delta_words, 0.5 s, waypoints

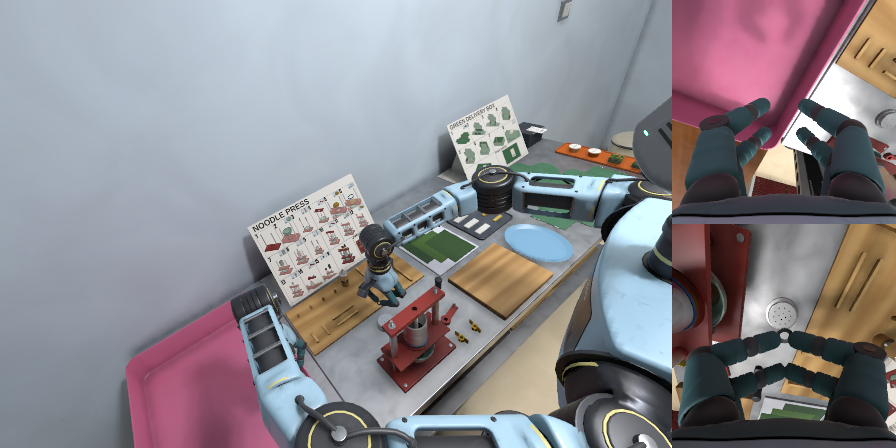R 7 727 568, 0 100 0, -78 0 63, 5, tips 18 -10 110, 19 11 110, -19 7 108, -19 -6 108. L -227 658 358, 0 100 0, 50 0 87, 28, tips 18 22 131, 19 -22 131, -19 -23 131, -19 23 131. Base. Camera 832, -11 61 79, 98 17 0

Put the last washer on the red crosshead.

R right 96 up 126 near 38 ccw 17 close 5t500503498i500494496m500497498r500503498 L right 1 up 1 tipaway 0 open 1t500500500i500500500m500500500r500500500 B500500500
